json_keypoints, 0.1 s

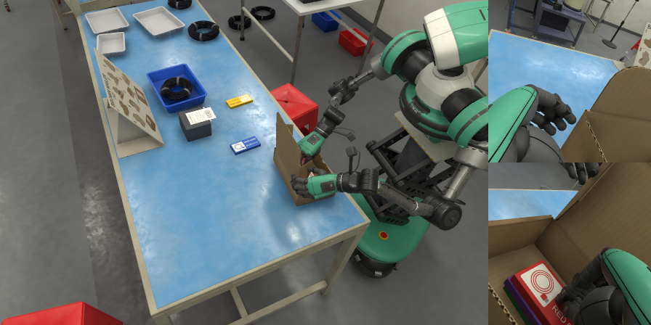R 546 0 807, 20 10 -98, 88 42 22, 0, tips 13 46 121, 22 48 125, 3 49 124, -13 51 122, -28 53 110. L 625 115 928, 12 -84 -54, -98 -19 8, 49, tips 15 -13 125, 21 -76 126, 4 -76 125, -13 -77 122, -28 -79 109. Base. Camera 1022 717 1794, -20 -62 -76, -96 29 1
{"right": {"points": [522.4, -11.4, 924.1, 537.1, -3.9, 804.8, 554.7, 4.5, 809.2], "thumb": [12.9, 46.1, 120.6], "index": [22.3, 47.9, 124.8], "middle": [3.4, 49.3, 123.8], "ring": [-13.0, 51.2, 121.8], "little": [-27.5, 53.3, 109.5]}, "left": {"points": [610.3, 215.5, 992.4, 591.2, 108.6, 930.8, 658.4, 121.7, 925.5], "thumb": [15.2, -12.6, 124.8], "index": [21.3, -76.1, 125.7], "middle": [3.7, -76.3, 125.3], "ring": [-12.8, -76.7, 121.9], "little": [-27.7, -78.5, 109.0]}, "base": [0.0, 0.0, 0.000]}

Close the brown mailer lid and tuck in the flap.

{"right": {"points": [523.7, -12.9, 917.0, 536.7, -5.6, 797.6, 554.4, 2.8, 801.7], "thumb": [12.9, 41.4, 120.6], "index": [23.3, 51.1, 125.9], "middle": [2.8, 51.4, 125.9], "ring": [-13.0, 51.9, 121.8]}, "left": {"points": [622.1, 207.0, 993.1, 606.6, 103.9, 929.8, 649.5, 109.0, 925.9], "thumb": [16.7, -36.3, 120.1], "index": [20.3, -66.0, 123.1], "middle": [3.7, -71.5, 123.7], "ring": [-12.8, -72.6, 121.9], "little": [-27.7, -74.5, 109.0]}, "base": [0.0, 0.0, 0.001]}
